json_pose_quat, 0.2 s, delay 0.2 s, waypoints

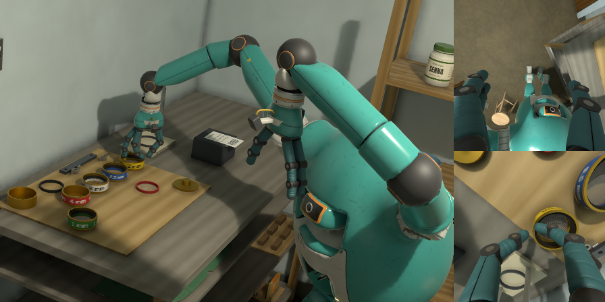R 229 -714 854, -4 0 -100, 98 -20 -4, 33, tips 0 -9 145, 12 16 146, -12 66 147. L 423 121 1205, 0 0 -100, 0 -100 0, 126, tips 0 75 145, 12 -74 147, -12 -74 147. Base. Camera 1266 1095 1774, -55 -74 -39, -83 54 15
{"right": {"position": [0.229, -0.714, 0.854], "rotation": [0.012, -0.775, -0.631, 0.018], "gripper": 0.033, "thumb": [0.000, -0.009, 0.145], "index": [0.012, 0.016, 0.146], "middle": [-0.012, 0.066, 0.147]}, "left": {"position": [0.423, 0.121, 1.205], "rotation": [0.001, 1.000, 0.000, 0.001], "gripper": 0.126, "thumb": [0.000, 0.075, 0.145], "index": [0.012, -0.074, 0.147], "middle": [-0.012, -0.074, 0.147]}, "base": [0.000, 0.000, 0.000]}

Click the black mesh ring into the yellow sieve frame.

{"right": {"position": [0.229, -0.715, 0.848], "gripper": 0.034, "middle": [-0.012, 0.068, 0.146]}, "left": {"position": [0.423, 0.120, 1.204], "rotation": [0.000, 1.000, 0.001, 0.000]}, "base": [0.000, 0.000, 0.001]}
